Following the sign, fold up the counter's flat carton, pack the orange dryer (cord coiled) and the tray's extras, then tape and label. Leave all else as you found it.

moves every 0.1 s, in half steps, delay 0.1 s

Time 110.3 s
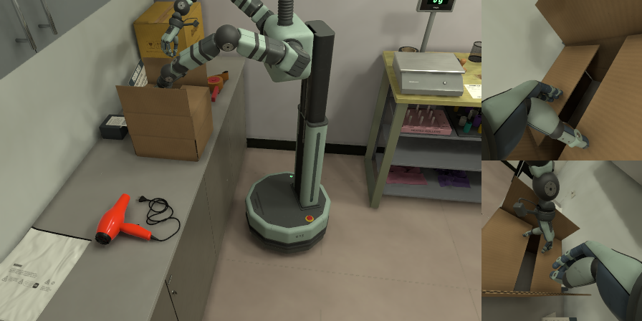C540 R409669639501600500435501424004t513531605i518547606m503547605r489548602e468612712 L397708603505599508586500448081t513511603i518415605m504412606r490410602e476626570

R469496556524472485500
R469498556522472486500 Lm500498500
R472506551521474487500
R477516544520478490500
R487534516512486493500 Lt499500500m499498500
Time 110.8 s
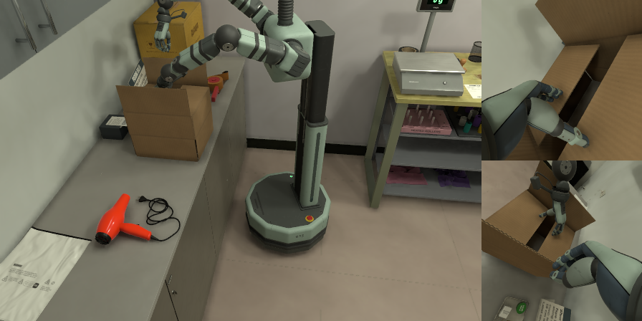C540 R401669654510597521457523413003t513531605i518547606m503547605r489548602e466611703 L397708603506599508586500448081t513510603i518414605m504412606r490410602e476626570

R496550486
R498544453500502500500 Lm499497500
R494528429501504502500 Lm499497499
R492530419501504502500 Lm500497499
R493544421498504501500
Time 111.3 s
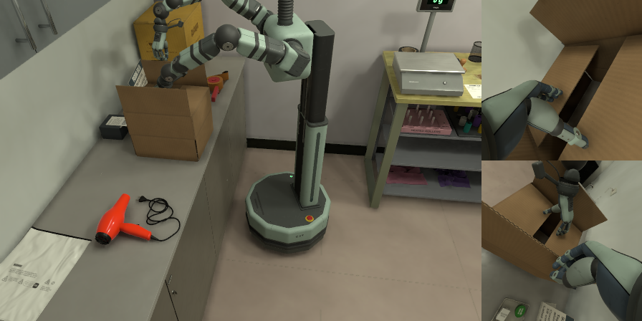C540 R399678645511596525459527413002t513531605i518547606m503544604r489548602e462615694 L397708603506600508586499448081t512511603i518414605m503410605r490410602e476626570

R493558431491506504500m500505503
R489568444483506507500m500506503e468554501
R484574457479506511500 Lt502500500
R480576467477506512500m500505502 Lm500501500
R483582479475506513500
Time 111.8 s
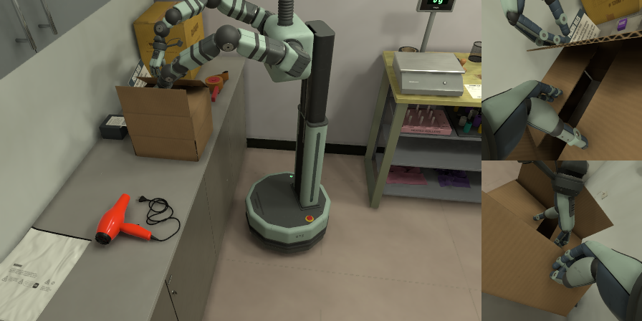C540 R395695629505599510453511412002t513531605i518545605m503546605r489548602e454628691 L397708603505600508586500448081t512511603i518414605m503409605r490410602e476626570

R487584490476506515500i500502500m500505501 Lt502499500
R495564498482506510500i500504501 Lt502499500m501501501
R498538501490504506500 Lt502499500m501502501
Ri499504501 Lt502498500
R501508502i500501500m500499500 Lt501498501
